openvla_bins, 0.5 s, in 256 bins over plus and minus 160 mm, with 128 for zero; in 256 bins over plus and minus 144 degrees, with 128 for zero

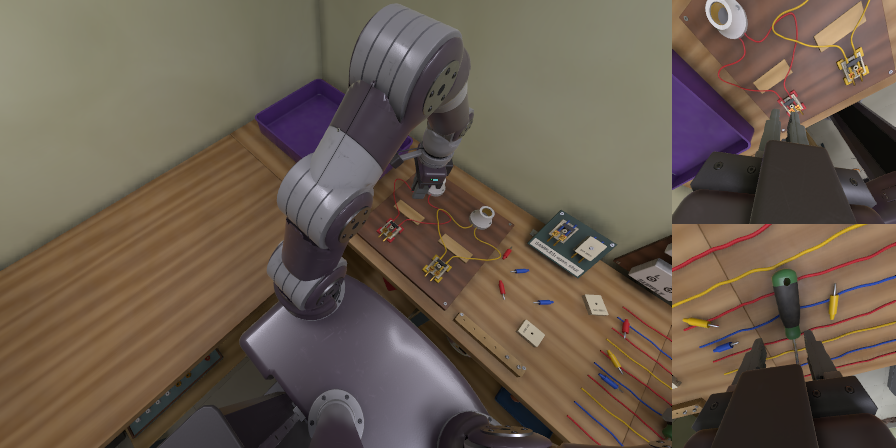R 723 424 564, 1 48 87, 57 72 -40, 56. L 210 -85 704, 0 48 88, -2 88 -48, 14. Base. Camera 743, 0 -48 -88

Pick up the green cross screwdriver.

134 144 142 128 128 128 151 128 128 128 128 128 128 38 128 128 128
